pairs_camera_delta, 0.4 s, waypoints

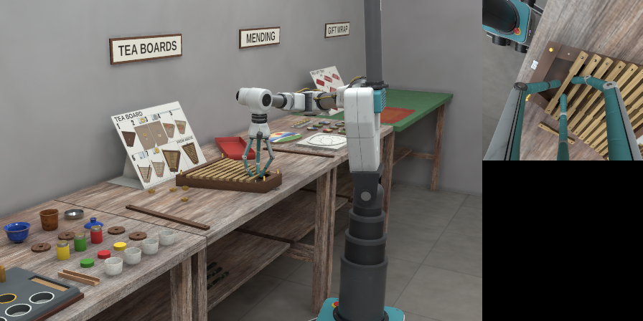R 67 52 2249, -1 97 26, -86 -14 49, 30, tips 0 -11 199, 22 15 200, -22 15 199. Base. Camera 687, 1 -97 -26

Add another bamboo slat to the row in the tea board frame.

position x=+0 y=-13 z=-1 rotation rx=+0.1 ry=+0.3 rz=+0.0 grip=+6 thumb thumb_x=+0 thumb_y=+0 thumb_z=-1 index index_x=+3 index_y=+4 index_z=+1 middle middle_x=-2 middle_y=+4 middle_z=+1 | base forward=+0 left=+1 turn_left=+0.0
